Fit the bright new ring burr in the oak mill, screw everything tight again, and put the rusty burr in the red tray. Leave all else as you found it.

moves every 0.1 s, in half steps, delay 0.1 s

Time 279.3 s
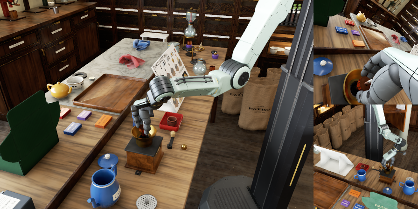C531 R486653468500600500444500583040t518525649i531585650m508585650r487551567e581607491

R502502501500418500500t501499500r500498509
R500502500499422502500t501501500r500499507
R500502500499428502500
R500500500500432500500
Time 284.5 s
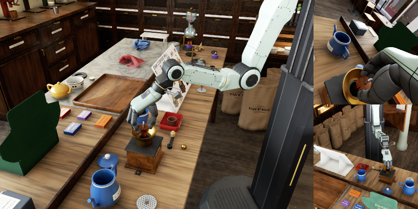C531 R486654468500600500401500486031t516530648i531580650m508581650r487552567e595615506

R500500500500564500500
R498500499500566500500t508521495
R498500499501570498500
R498500499501574498500t510521495
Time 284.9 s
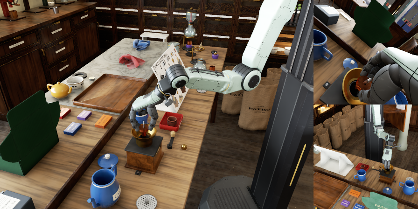C531 R486653468499600499406499534030t514530648i531580650m508580650r487552567e592613501

R498500499501576498500
R498500496501580498500t512521495
R496500495501584498500
R496500495501584498500t516521495m500495498
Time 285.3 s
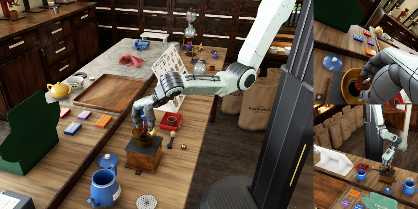C531 R487654469499600500442500581027t511532647i531580650m508576648r487552567e581607491

R493500492498584499500t510519496i499492498m500494498
R489498491498566499500
R488498493499532497500
hold
